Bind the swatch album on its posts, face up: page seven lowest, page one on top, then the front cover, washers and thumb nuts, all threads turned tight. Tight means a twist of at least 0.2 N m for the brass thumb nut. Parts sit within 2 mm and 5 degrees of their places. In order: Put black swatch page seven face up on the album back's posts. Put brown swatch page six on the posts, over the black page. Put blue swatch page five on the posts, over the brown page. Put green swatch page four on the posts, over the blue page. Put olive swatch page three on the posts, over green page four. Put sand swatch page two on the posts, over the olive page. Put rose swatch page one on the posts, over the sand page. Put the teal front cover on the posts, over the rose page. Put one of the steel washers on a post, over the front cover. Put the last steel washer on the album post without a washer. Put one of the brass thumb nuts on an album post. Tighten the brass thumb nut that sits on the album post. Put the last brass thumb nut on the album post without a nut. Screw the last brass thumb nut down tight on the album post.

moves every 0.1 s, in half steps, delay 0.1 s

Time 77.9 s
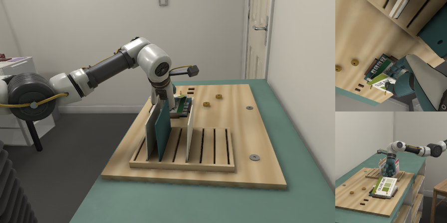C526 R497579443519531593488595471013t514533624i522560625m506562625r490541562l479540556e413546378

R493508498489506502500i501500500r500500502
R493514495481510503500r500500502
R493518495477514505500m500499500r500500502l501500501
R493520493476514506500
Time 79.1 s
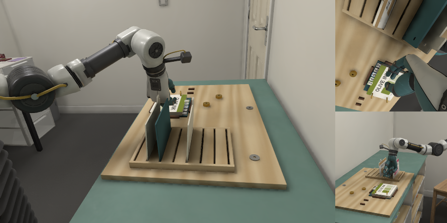C526 R496571439530546583480588458012t515533624i524560625m506561625r490540566l479539560e411543383

R501424477518492478500
R502438466511488471500
R502450458504486466500
R504454453500486465500
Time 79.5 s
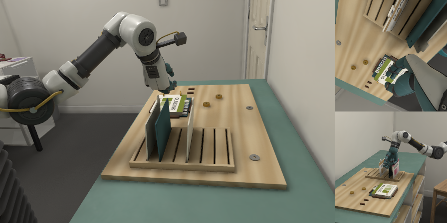C526 R496557433531533589501594465012t515533624i524560625m506561625r490540566l479539560e410551379

R504458451499486463500
R504458451499486463500
R505456449499484463500
R505456449499484463500
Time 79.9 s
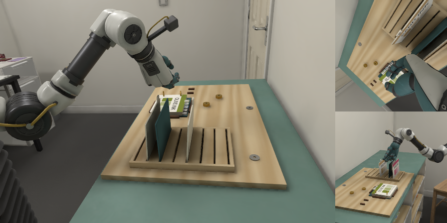C526 R498549422529526592529589466012t515533624i524560625m506561625r490540566l479539560e409558374

R504458451499486463500
R504458451499486463500
R504458451500486462500
R504462448499486463500
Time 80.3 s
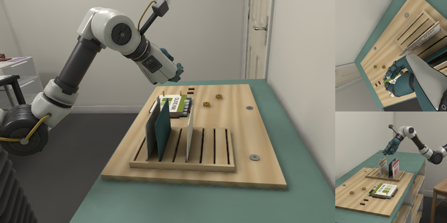C526 R499540412525519595555578470012t515533624i524560625m506561625r490540566l479539560e410563366

R503472443499488463500
R502484436500490462500
R502500431500492462500
R501508426499492460500
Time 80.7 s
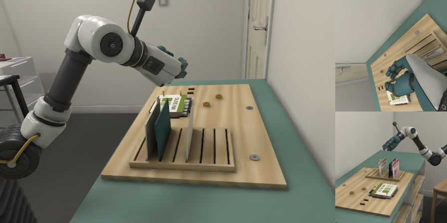C526 R500537398522513597576560475012t515533624i524560625m506561625r490540566l479539560e409571351

R499512425499494460500
R499512425499494460500
R499512425499494460500
R501512426500494462500
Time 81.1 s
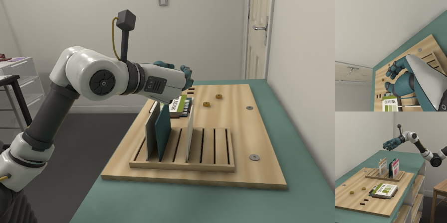C526 R501540384521508597590538478012t515533624i524560625m506561625r490540566l479539560e405577335

R501514426500494462500
R501516426500494462500
R502526434500494465500
R501538445500496473500
